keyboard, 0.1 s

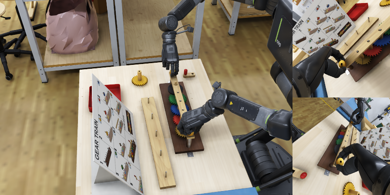R 111 976 1177, 0 100 0, 9 0 -100, 20, tips 16 29 124, 24 63 125, 5 65 125, -10 42 56, -22 42 51. L 157 977 810, 2 100 0, 100 -2 -9, 20, tips 15 -30 124, 24 -63 125, 5 -66 125, -10 -43 56, -22 -42 50. Base. Camera 1084, -1 70 72, 100 2 0

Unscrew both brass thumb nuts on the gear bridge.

R> s1 q12 x15 L> q12 x15
